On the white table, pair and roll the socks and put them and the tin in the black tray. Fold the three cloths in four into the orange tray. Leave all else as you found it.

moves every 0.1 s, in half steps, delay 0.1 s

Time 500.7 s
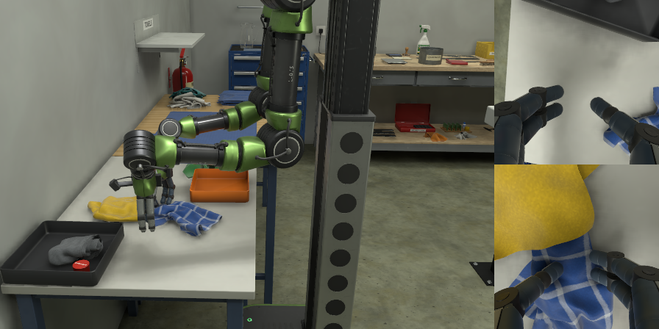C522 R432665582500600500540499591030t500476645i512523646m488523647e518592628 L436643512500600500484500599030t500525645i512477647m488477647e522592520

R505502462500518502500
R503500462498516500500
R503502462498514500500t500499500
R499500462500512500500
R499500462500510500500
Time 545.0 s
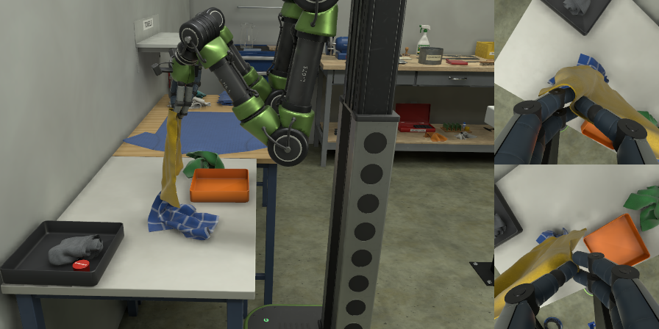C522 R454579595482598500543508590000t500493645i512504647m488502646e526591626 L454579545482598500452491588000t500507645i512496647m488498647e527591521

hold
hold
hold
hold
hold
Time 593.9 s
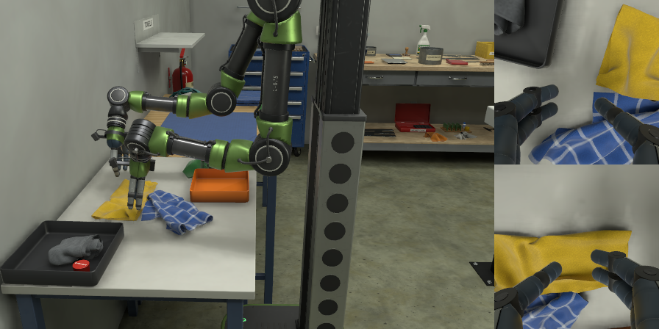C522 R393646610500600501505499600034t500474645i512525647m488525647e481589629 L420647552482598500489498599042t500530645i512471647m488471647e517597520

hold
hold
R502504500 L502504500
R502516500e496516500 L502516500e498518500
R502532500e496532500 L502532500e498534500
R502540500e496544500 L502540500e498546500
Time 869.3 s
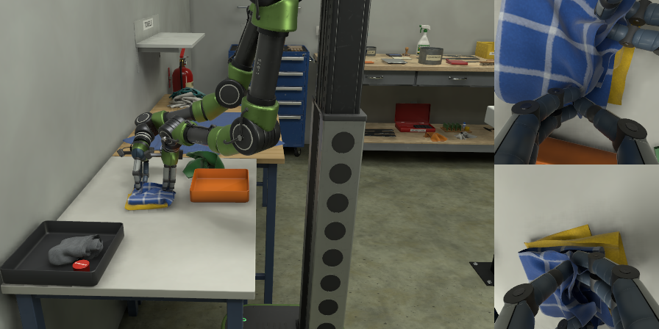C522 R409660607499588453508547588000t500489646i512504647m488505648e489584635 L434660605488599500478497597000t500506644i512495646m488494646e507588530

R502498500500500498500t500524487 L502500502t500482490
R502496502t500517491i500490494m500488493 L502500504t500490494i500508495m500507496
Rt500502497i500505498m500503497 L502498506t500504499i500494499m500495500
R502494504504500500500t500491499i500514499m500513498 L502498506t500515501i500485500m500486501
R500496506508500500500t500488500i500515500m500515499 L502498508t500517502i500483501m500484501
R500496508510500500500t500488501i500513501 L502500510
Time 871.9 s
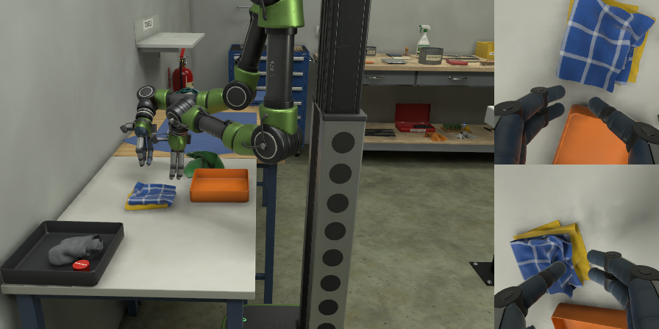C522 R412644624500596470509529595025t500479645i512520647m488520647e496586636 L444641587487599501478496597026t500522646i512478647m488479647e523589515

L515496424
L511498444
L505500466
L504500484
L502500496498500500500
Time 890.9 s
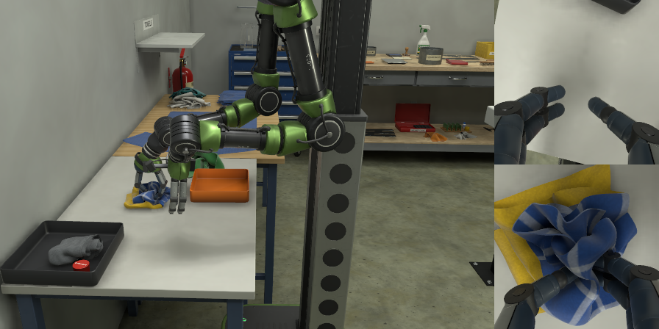C522 R421664596501600499600499498006t500495641i512518645m488518645e515589629 L453637524488599500478497597026t500522646i512478647m488479647e548583527

R502506500t500462502i500529501m500529501
Rt500475499i500524499m500524499
Rt500484499i500517499m500518499
Rt500490499i500511499m500513499
R504502502t500497500i500503500m500504500
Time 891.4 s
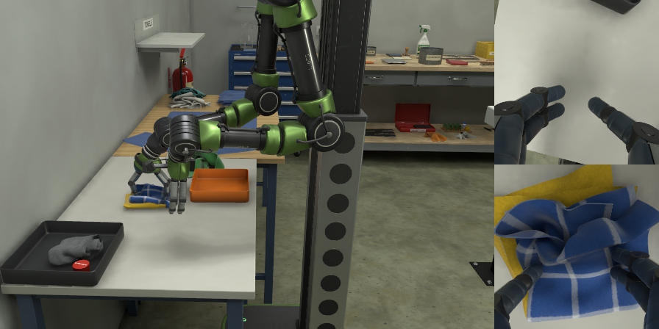C522 R421665596501600499600499498085t500449645i512552646m488550646e515589629 L453637524488599500478497597026t500522646i512478647m488479647e548583527

Rt500510500i500491501m500490501
Rt500522499i500481500m500479500
Rt500531496i500474499m500473499
Rt500525496i500479498m500477498
Rt500515497i500485498m500484498
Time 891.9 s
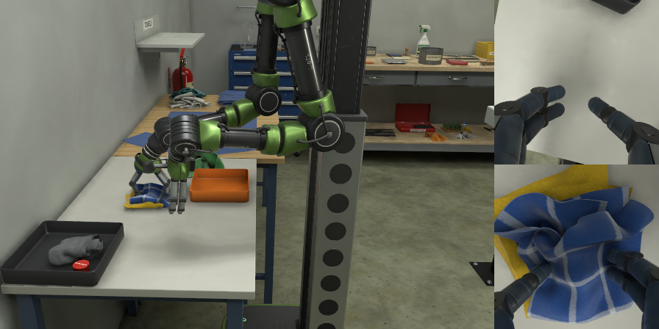C522 R421665596501600499600499498045t500471643i512534646m488534646e515589629 L453637524488599500478497597026t500522646i512478647m488479647e548583527

Rt500506500i500491499m500490499
Rt500501501i500495500m500495500
Rt500499502i500497501m500497501
Rt500498502i500499501m500499501
Rt500498502
Rt500498501
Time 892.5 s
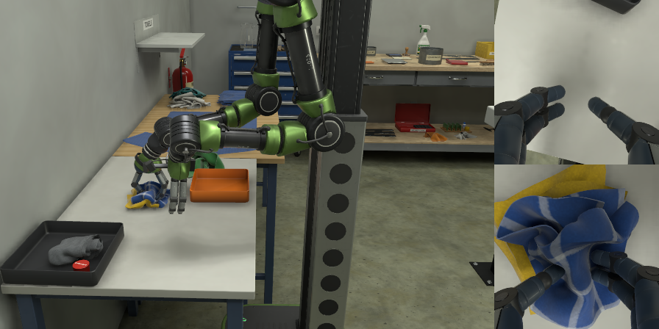C522 R421665596501600499600499498031t500477644i512525646m488524646e515589629 L453637524488599500478497597026t500522646i512478647m488479647e548583527

hold
Ri500499501m500500501
Rt500498501i500500501
R502502500
hold
hold
R502502502
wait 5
R502502500
hold
hold
Rt500498500i500501500m500502500
Rt500490501i500509501m500510501
Rt500481501i500517501m500519501
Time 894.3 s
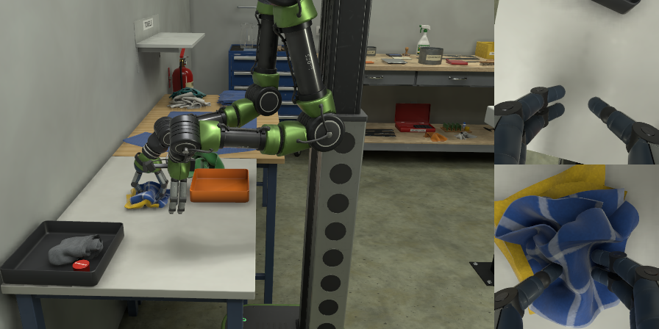C522 R421664596501600499600499498036t500473645i512527647m488526647e515589629 L453637524488599500478497597026t500522646i512478647m488479647e548583527

Rt500480500i500519500m500520500
R504502502t500483499i500517499m500518499
Rt500487499i500513499m500514499
Rt500491499i500510499m500510499
Ri500505499m500507499
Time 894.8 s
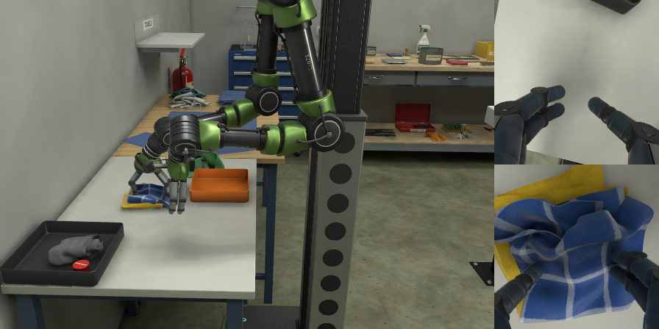C522 R421665596501600499600499498080t500451645i512548646m488548646e515589629 L453637524488599500478497597026t500522646i512478647m488479647e548583527

Rt500499500i500499500m500501500
R502500500t500510501i500492501m500492501
Rt500519499i500485500m500485500
R502502500t500525497i500482499m500480499
Rt500519498i500485499
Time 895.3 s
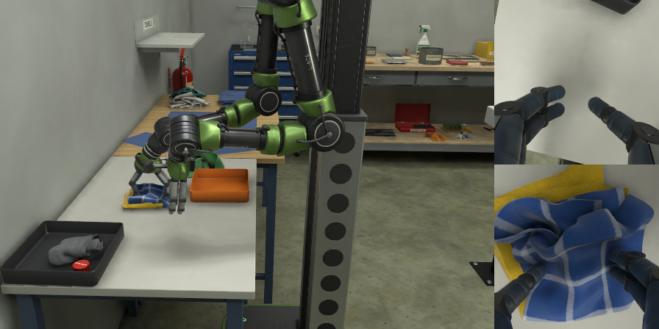C522 R421665596501600499600499498065t500460645i512542646m488542646e516589629 L453637524488599500478497597026t500522646i512478647m488479647e548583527

Ri500489499m500488499
Ri500492500m500492500
Rt500502501
R502502500t500500501
hold
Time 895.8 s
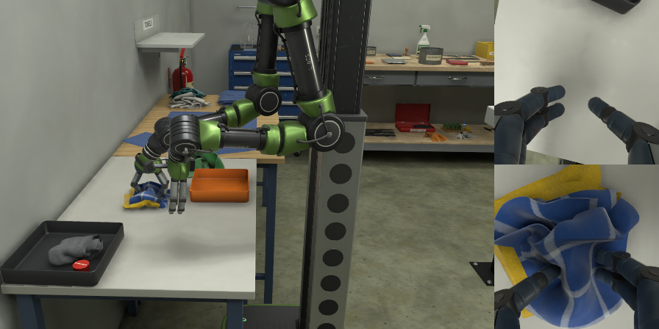C522 R421665596501600499600499498038t500473644i512528646m488528646e515589629 L453637524488599500478497597026t500522646i512478647m488479647e548583527

Rt500500501
Rt500500501i500499501m500500501
Ri500500501
hold
Ri500499500m500499500
R502502500
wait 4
R502500500
hold
hold
hold
R502500500
hold
hold
hold
Rt500499500
Rt500494501i500505501m500505501
R500500502t500485501i500514501m500514501
Rt500480500i500519500m500519500
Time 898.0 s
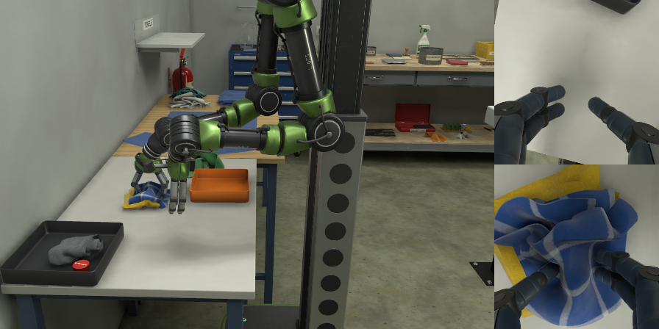C522 R421665596501600499600499498048t500467646i512532647m488532647e516589629 L453637524488599500478497597026t500522646i512478647m488479647e548583527

Rt500482499i500518499m500517499
Rt500486499i500514499m500510499
R502500500t500491499i500506499
Rt500494499i500501500
hold
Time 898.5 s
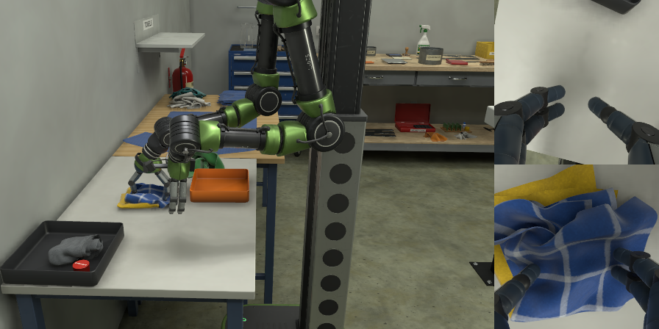C522 R421665596501600499600499498084t500448645i512550646m488548646e516589629 L453637524488599500478497597026t500522646i512478647m488479647e548583527

Rt500501500m500499500
Rt500507501i500496500m500496500
Rt500511501i500494500m500493500
Rt500510501i500494500
R502498500t500507500i500495500m500495500
Rt500504500i500496500m500496500
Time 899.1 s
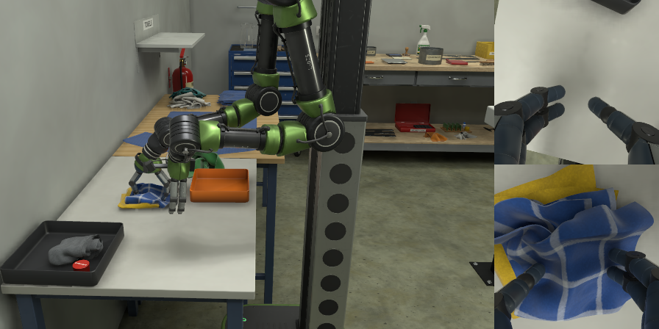C522 R421665596501600499600499498071t500455646i512544647m488542646e516589629 L453637524488599500478497597026t500522646i512478647m488479647e548583527

Rt500503500
Rm500497500
Ri500498500
hold
hold
Rm500499500
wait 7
R502496500
R502490502
R502476504
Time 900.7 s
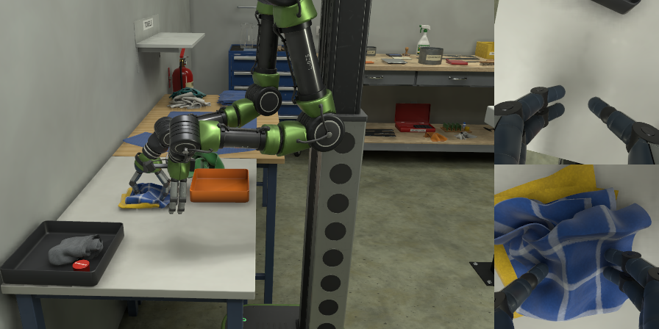C522 R421664596501600499600499498064t500458646i512540647m488538647e516589629 L453637524488599500478497597026t500522646i512478647m488479647e548583527

R502462506
R502450512500502502500t500493500i500507500m500509500
R504444520502508502500t500492500i500508500m500510500
R507444532502514502500
R511448544502522500500
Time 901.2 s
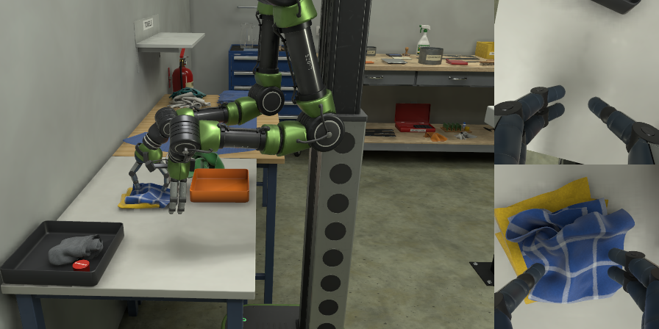C522 R421656599500600500600500495075t500453646i512545647m488545647e518589630 L453637524488599500478497597026t500522646i512478647m488479647e548583527

R513454552500526500500
R513458558500530500500
R513464560500532502500
R511470560502534502500
R511478560502536500500
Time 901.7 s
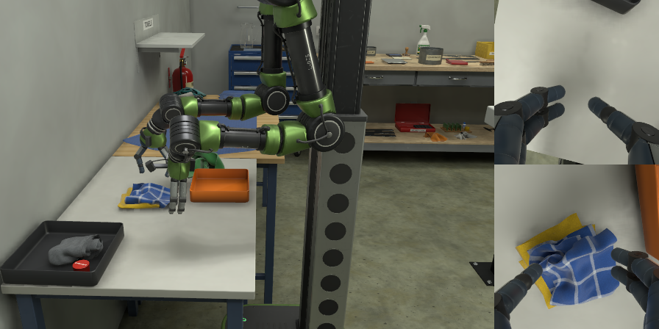C522 R424646610500600499597500475079t500451646i512547647m488548647e523589632 L453637524488599500478497597026t500522646i512478647m488479647e548583527

R511484558502536500500
R509490554500534500500
R507492544500530500500
R505494532500522500500
R504496518
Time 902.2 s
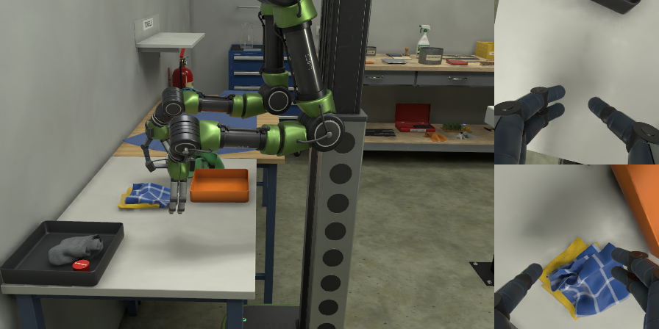C522 R425644622500600500588500452079t500451646i512547647m488548647e525589632 L453637524488599500478497597026t500522646i512478647m488479647e548583527

R502498510502506500500
hold
hold
hold
R502500496500502500500t500504500i500496500m500496500
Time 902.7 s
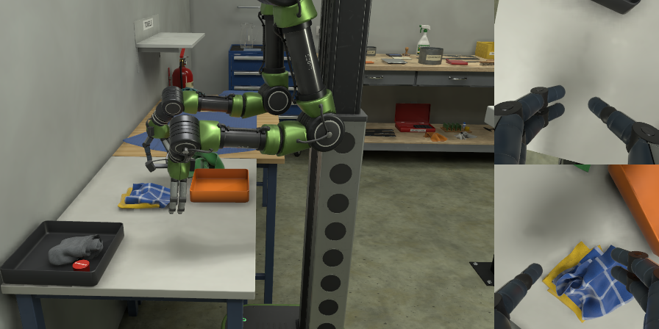C522 R425643623500600500586500449079t500451646i512547647m488548647e525589632 L453637524488599500478497597026t500522646i512478647m488479647e548583527

R500502494500504500500t500512500i500488500m500488500
R498504484500512500500i500488500m500488500
R494508476500520500500t500512500i500488500m500488500
R489512464500530500500t500512500i500488500m500488500
R489516458500538500500t500512500i500488500m500488500
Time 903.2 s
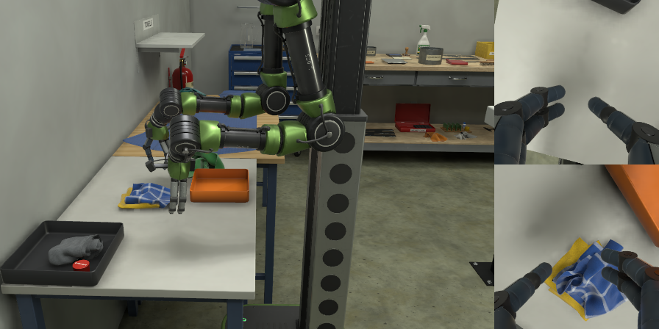C522 R425644620500600500581500442054t500464646i512535647m488535647e523589632 L453637524488599500478497597026t500522646i512478647m488479647e548583527

R487518454500542500500t500512500i500488500m500488500
R487518454500542500500t500504499i500497499m500497499
R487518456498542500500t500512497i500491498m500491498
R489516462498542500500t500502500i500499500m500499500
R489518466498542500500t500511497i500492498m500492498
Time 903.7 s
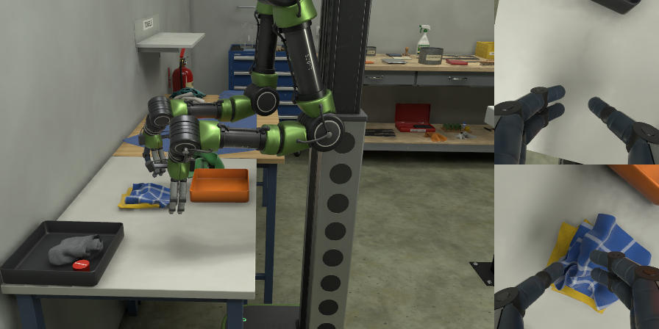C522 R422649611500600500560500420025t500479644i512522646m488522646e514589629 L453637524488599500478497597026t500522646i512478647m488479647e548583527

R491518470500542500500t500498501i500499501m500499501
R491518470500542500500t500504499i500496500m500496500
R492518472500542500500t500496502i500502502m500501502
R492518472498542500500i500501501m500501501
R492518474498540498500
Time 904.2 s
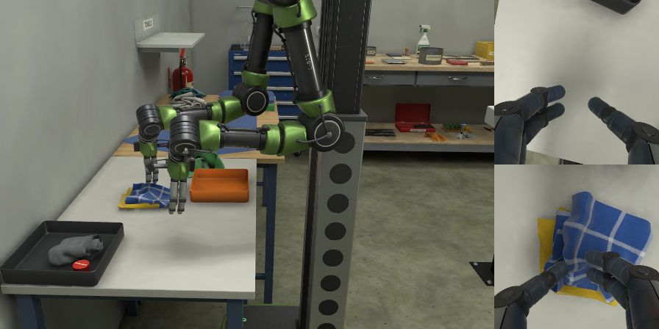C522 R419653604500600500533500406020t500482645i512519646m488519646e504588624 L453637524488599500478497597026t500522646i512478647m488479647e548583527

R494518476498536498500
R494518480498530500500t500499500
R496520486500520500500
R498522490500512500500
R500524494
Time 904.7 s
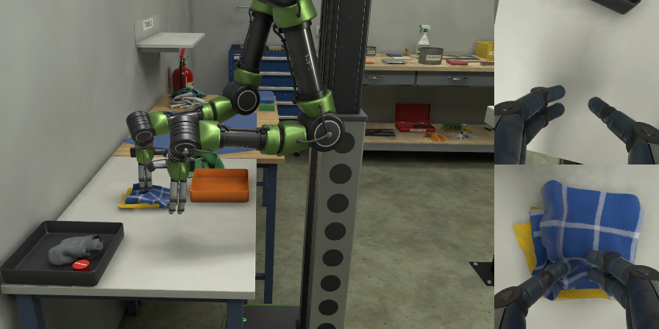C522 R418657600500600499511499401023t500479645i512519647m488520647e497586620 L453637524488599500478497597026t500522646i512478647m488479647e548583527

R502522496
R502520496
R502516498
R500512498
R500508500
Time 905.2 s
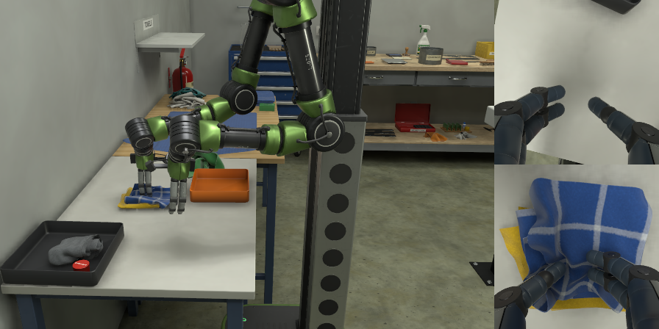C522 R418662599500600499509499400024t500479645i512519647m488520647e495585619 L453637524488599500478497597026t500522646i512478647m488479647e548583527

hold
hold
Ri500501500
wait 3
R502502500
R502504500
R502506500
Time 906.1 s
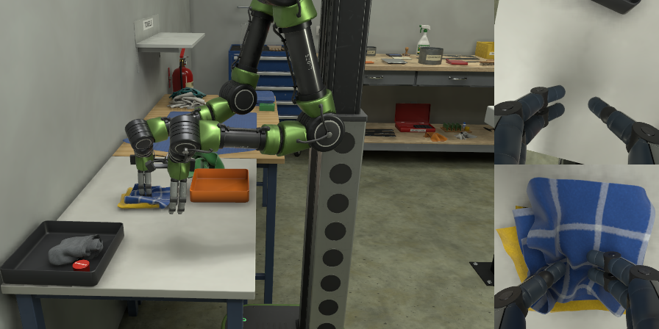C522 R417663599500600499509499400024t500479645i512520647m488520647e494585619 L453637524488599500478497597026t500522646i512478647m488479647e548583527

hold
Ri500501500
hold
hold
hold
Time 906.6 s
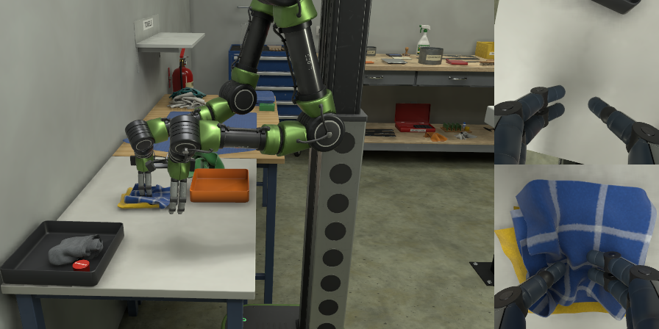C522 R418663599500600499509499400024t500479645i512520646m488520647e494585618 L453637524488599500478497597026t500522646i512478647m488479647e548583527

R502502500t500499501
hold
hold
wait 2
R500500500500498500500
R502502492500488500500
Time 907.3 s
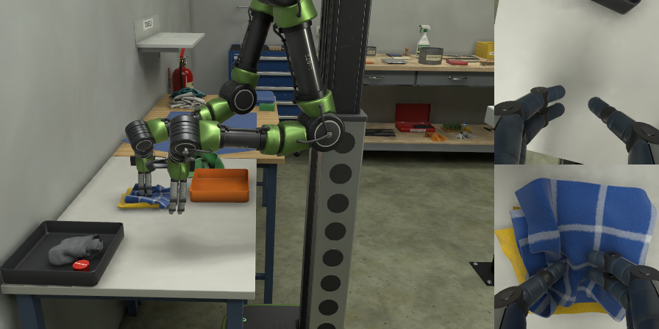C522 R418663599500600499509499400024t500479646i512520646m488520647e494585618 L453637524488599500478497597026t500522646i512478647m488479647e548583527

R506502484500476500500i500502501
R508502476500468500500t500500499
R510500474500466500500m500501500
R508500472498464500500
R508500472498464502500
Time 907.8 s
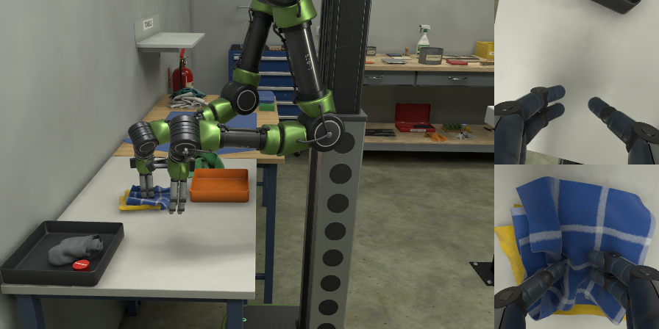C522 R418664595501600499527499404024t500479645i512520647m488520647e496585618 L453637524488599500478497597026t500522646i512478647m488479647e548583527

R508502474500464502500
R508502474500466502500
R508502474500466500500
R508502474500464500500
R508502472500464500500t500500501m500501500
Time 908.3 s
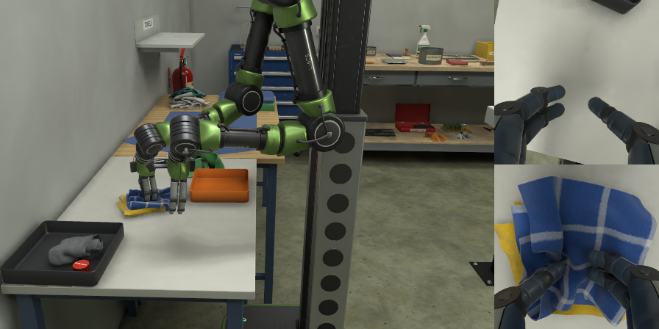C522 R420664589501600499551499414024t500479645i512520647m488520647e499586618 L453637524488599500478497597026t500522646i512478647m488479647e548583527

R510502474500464500500
R510500472498466500500
R508502474498466500500
R506502482498476500500m500502500
hold
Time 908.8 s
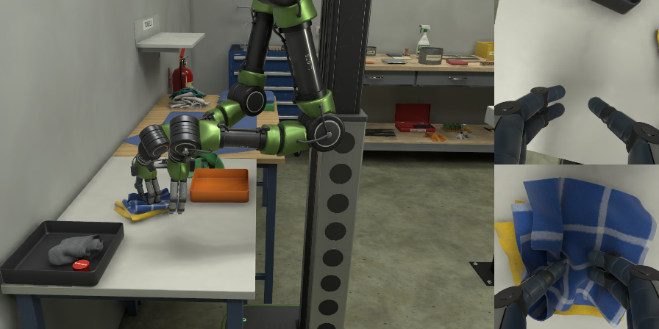C522 R421664583501600499571499430024t500479646i512520647m488520646e502587619 L453637524488599500478497597026t500522646i512478647m488479647e548583527

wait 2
Rm500501501
hold
R502500500500500502500t500500499
R504502494500490502500
R506502486500478500500
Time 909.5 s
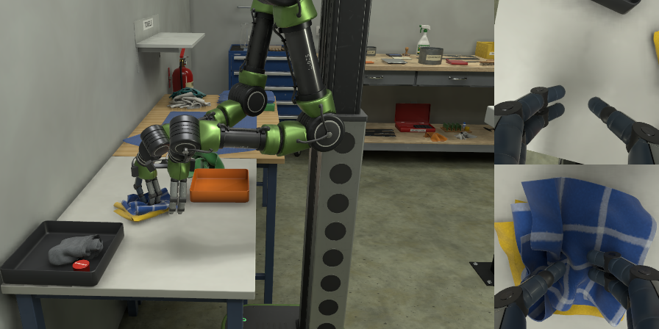C522 R421664582501600499575499433024t500479645i512520647m488520647e502587619 L453637524488599500478497597026t500522646i512478647m488479647e548583527

R508502480500470500500
R510502478500466500500
R510502478500466500500
R510502480500464500500
R508502478500464500500t500499501
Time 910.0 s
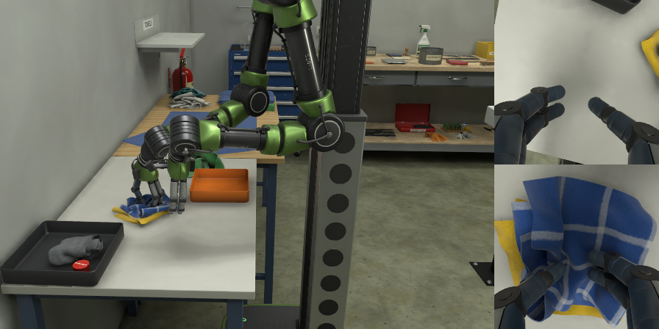C522 R422664578501600500587499451024t500479645i512520647m488520647e504587620 L453637524488599500478497597026t500522646i512478647m488479647e548583527

R508502478500464500500
R508502478498466500500
R508502478498466500500
R508502478498466500500
R510502478500464502500
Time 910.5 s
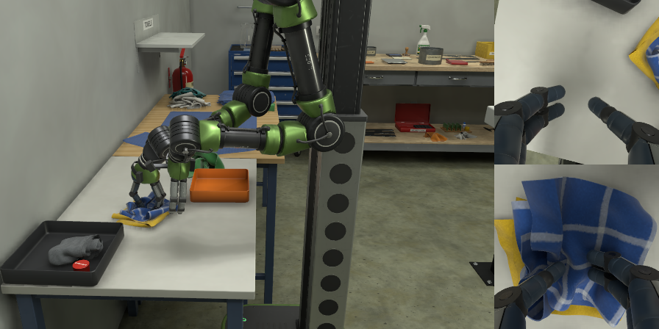C522 R423664574502600500597498475024t500479646i512520647m488520647e506587621 L453637524488599500478497597026t500522646i512478647m488479647e548583527

R510502478500464502500
R510502478500464500500
R508502478498464500500t500501500
R508502480498466500500
R508502486498476500500
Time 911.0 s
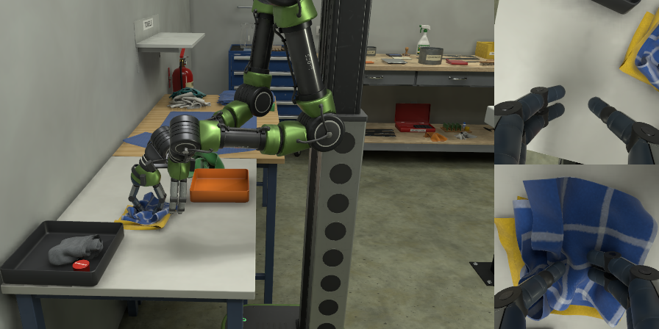C522 R425664568501600500600499504024t500479646i512520647m488520647e507588621 L453637524488599500478497597026t500522646i512478647m488479647e548583527

R506502492
hold
Rt500499500
R502502500500500500500
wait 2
B499500500
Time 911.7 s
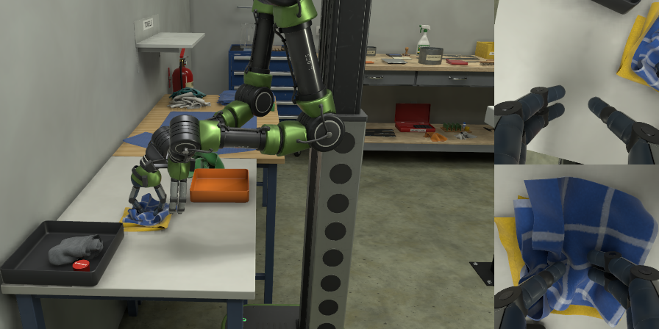C522 R425664567501600500600499509024t500479645i512520647m488520647e508588622 L453637524488599500478497597026t500522646i512478647m488479647e548583527

B498500500
B497500500
B496500500
B494500500
B493500500
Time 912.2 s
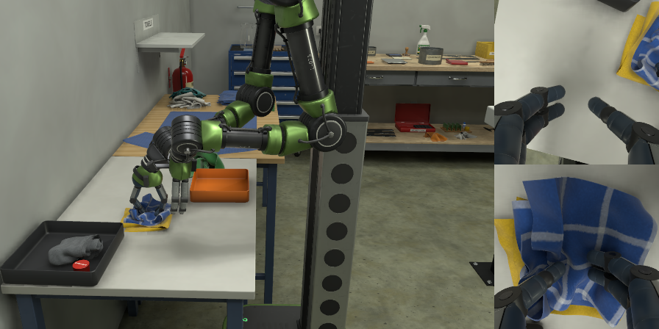C522 R427664567501600500600499510024t500479646i512520647m488520647e509588621 L455637524488599500478497597026t500522646i512478647m488479647e550583527

B493501500
B493501500
B492500500
B490500500
B490500500
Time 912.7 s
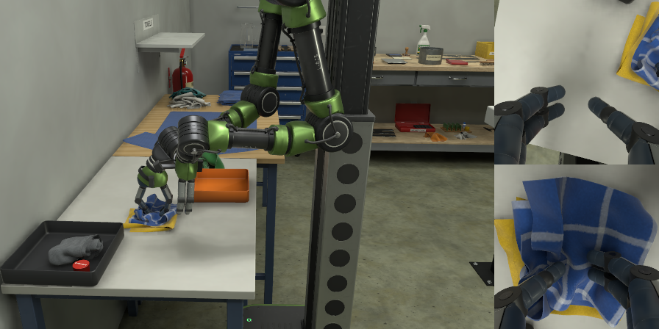C522 R431664567501600500600499510024t500479646i512520647m488520647e513588621 L458637524488599500478497597026t500522646i512478647m488479647e553583527

B490500500
B490500500
B489501500
B489501500
B489501500
